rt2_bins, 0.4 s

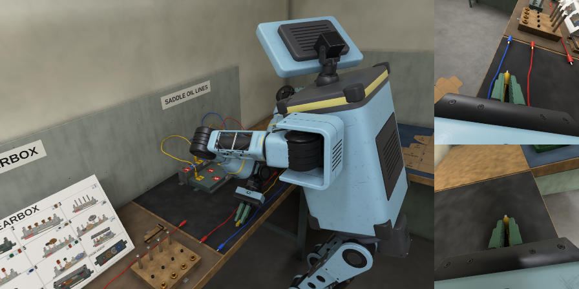R 314 -266 16, 7 -82 -57, -100 -8 -1, 12. L 274 240 16, -7 82 -57, 100 8 -1, 11. Base. Camera -239 915 760, 59 -67 -44, -77 -63 -8

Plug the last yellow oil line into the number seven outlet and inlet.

0 127 138 150 141 130 128 255 129 118 150 116 128 128 255 128 128 128
